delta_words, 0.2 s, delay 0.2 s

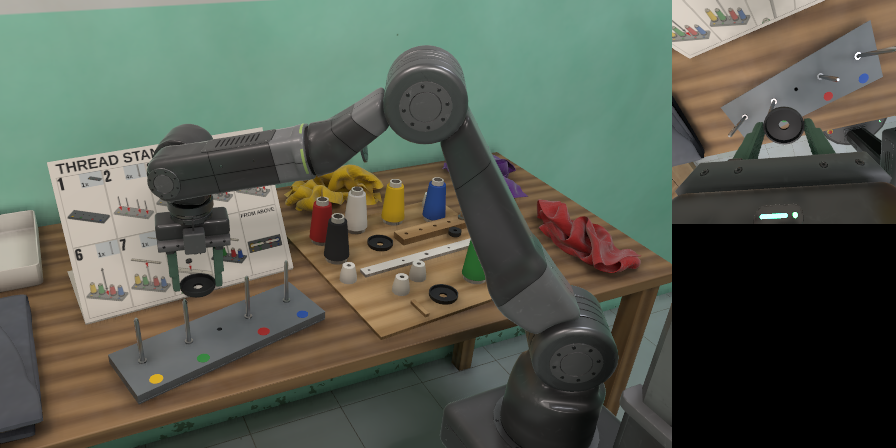R -207 625 895, 0 100 0, 97 0 25, 57. Base. Camera 777, 2 50 87, 100 -3 0

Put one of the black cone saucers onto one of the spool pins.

R left 81 down 10 near 46 tipaway 0 close 3 B500500500
